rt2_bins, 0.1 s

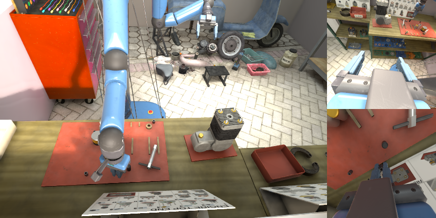R 360 -689 70, 0 -1 -100, 99 12 0, 12. L 407 189 278, 33 -77 -54, -92 -39 0, 94. Base. Camera 612 -946 803, -24 65 -72, 90 43 8

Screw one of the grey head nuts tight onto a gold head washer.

0 142 139 136 128 128 137 255 128 128 128 128 128 128 0 128 128 128
